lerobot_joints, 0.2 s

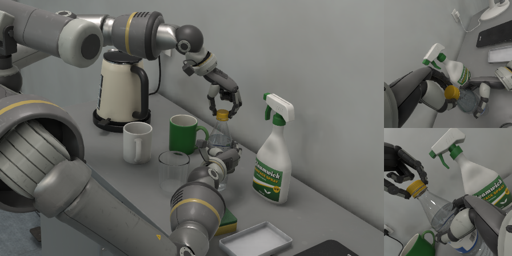R joints 77 27 -53 89 -5 -16 137, 820 12 117, 34 94 -10, 94 -34 0, 50, tips 13 8 106, 18 70 106, 4 71 105, -10 72 102, -23 73 92. L joints 134 24 -92 76 87 -56 15, 818 6 213, 0 0 -100, -77 64 0, 24, tips 12 -22 104, 20 -59 105, 5 -58 105, -8 -34 54, -18 -33 49. Torso joints 102. Camera -145 -1087 865, 56 70 -43, 80 -60 7
{"right_j1.pos": 76.6, "right_j2.pos": 26.7, "right_j3.pos": -52.9, "right_j4.pos": 89.1, "right_j5.pos": -4.7, "right_j6.pos": -15.8, "right_j7.pos": 136.9, "right_grip.pos": 62, "right_thumb_x.pos": 12.7, "right_thumb_y.pos": 7.8, "right_thumb_z.pos": 105.8, "right_index_x.pos": 18.2, "right_index_y.pos": 69.7, "right_index_z.pos": 105.8, "right_middle_x.pos": 4.2, "right_middle_y.pos": 70.6, "right_middle_z.pos": 105.1, "right_ring_x.pos": -10.0, "right_ring_y.pos": 72.2, "right_ring_z.pos": 102.5, "right_little_x.pos": -22.6, "right_little_y.pos": 73.1, "right_little_z.pos": 91.7, "left_j1.pos": 134.1, "left_j2.pos": 24.0, "left_j3.pos": -92.5, "left_j4.pos": 76.4, "left_j5.pos": 86.9, "left_j6.pos": -55.9, "left_j7.pos": 15.3, "left_grip.pos": 29, "left_thumb_x.pos": 12.0, "left_thumb_y.pos": -22.1, "left_thumb_z.pos": 104.1, "left_index_x.pos": 19.9, "left_index_y.pos": -58.9, "left_index_z.pos": 105.2, "left_middle_x.pos": 5.1, "left_middle_y.pos": -57.5, "left_middle_z.pos": 104.7, "left_ring_x.pos": -8.2, "left_ring_y.pos": -33.8, "left_ring_z.pos": 54.3, "left_little_x.pos": -18.0, "left_little_y.pos": -33.0, "left_little_z.pos": 48.7, "t1.pos": 101.6}

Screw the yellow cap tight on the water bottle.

{"right_j1.pos": 76.6, "right_j2.pos": 26.7, "right_j3.pos": -53.0, "right_j4.pos": 88.9, "right_j5.pos": -4.7, "right_j6.pos": -15.8, "right_j7.pos": 136.9, "right_grip.pos": 43, "right_thumb_x.pos": 11.2, "right_thumb_y.pos": 43.8, "right_thumb_z.pos": 98.8, "right_index_x.pos": 17.3, "right_index_y.pos": 49.6, "right_index_z.pos": 103.4, "right_middle_x.pos": 4.5, "right_middle_y.pos": 62.4, "right_middle_z.pos": 104.2, "right_ring_x.pos": -9.9, "right_ring_y.pos": 64.8, "right_ring_z.pos": 101.7, "right_little_x.pos": -22.3, "right_little_y.pos": 71.0, "right_little_z.pos": 92.4, "left_j1.pos": 134.1, "left_j2.pos": 23.9, "left_j3.pos": -92.4, "left_j4.pos": 76.3, "left_j5.pos": 87.0, "left_j6.pos": -55.9, "left_j7.pos": 15.1, "left_grip.pos": 9, "left_thumb_x.pos": 17.7, "left_thumb_y.pos": -59.5, "left_thumb_z.pos": 84.6, "left_index_x.pos": 17.5, "left_index_y.pos": -37.9, "left_index_z.pos": 97.7, "left_middle_x.pos": 4.4, "left_middle_y.pos": -38.2, "left_middle_z.pos": 95.6, "left_ring_x.pos": -8.2, "left_ring_y.pos": -33.9, "left_ring_z.pos": 52.7, "left_little_x.pos": -17.0, "left_little_y.pos": -33.0, "left_little_z.pos": 47.5, "t1.pos": 101.4}
